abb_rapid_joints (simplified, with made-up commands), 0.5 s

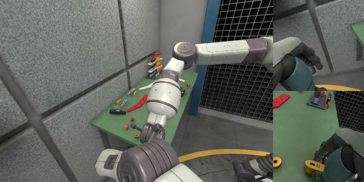R joints 116 -1 -120 81 92 -100 -160, 675 61 824, 25 -11 -96, -41 -91 0, 14, tips 21 42 152, 34 77 154, 8 77 153. L joints 106 71 -86 110 67 -49 50, 737 332 989, 2 -24 -97, -100 1 -2, 45, tips 21 -25 153, 33 -91 154, 9 -90 154. Torso joints 456. Base. Camera 587 525 1422, 28 -83 -49, -96 -28 -8
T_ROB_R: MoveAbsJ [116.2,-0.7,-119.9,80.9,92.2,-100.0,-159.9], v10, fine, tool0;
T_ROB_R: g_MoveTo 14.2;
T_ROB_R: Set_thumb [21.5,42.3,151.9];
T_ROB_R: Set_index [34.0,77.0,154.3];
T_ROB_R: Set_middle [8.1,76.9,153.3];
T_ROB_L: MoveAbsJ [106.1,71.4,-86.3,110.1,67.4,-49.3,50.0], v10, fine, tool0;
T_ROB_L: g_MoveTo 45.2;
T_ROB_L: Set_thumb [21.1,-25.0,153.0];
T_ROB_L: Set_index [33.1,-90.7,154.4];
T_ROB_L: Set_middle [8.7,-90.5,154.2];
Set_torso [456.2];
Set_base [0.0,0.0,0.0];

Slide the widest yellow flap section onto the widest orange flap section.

T_ROB_R: MoveAbsJ [119.0,3.1,-116.6,81.8,99.8,-103.9,-151.3], v150, fine, tool0;
T_ROB_R: g_MoveTo 0.5;
T_ROB_R: Set_thumb [25.4,73.0,139.7];
T_ROB_R: Set_index [31.2,59.2,148.1];
T_ROB_R: Set_middle [7.8,63.6,147.4];
T_ROB_L: MoveAbsJ [106.2,71.4,-86.2,110.1,67.4,-49.4,50.1], v10, fine, tool0;
T_ROB_L: g_MoveTo 45.1;
T_ROB_L: Set_thumb [21.0,-25.1,153.0];
T_ROB_L: Set_index [33.2,-90.7,154.5];
T_ROB_L: Set_middle [8.7,-90.4,154.2];
Set_base [0.0,-0.1,0.0];
